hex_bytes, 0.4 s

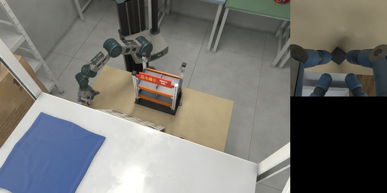R -495 1421 872, -11 99 -1, -86 -10 -51, 39, tips 0 -29 157, 30 0 157, 0 29 157, -29 0 157. Base. Camera 1481, -4 85 53, 100 4 0

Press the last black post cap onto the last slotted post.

8077EC97A7F781E6E2C09800800800800800800800800800800800800800800800
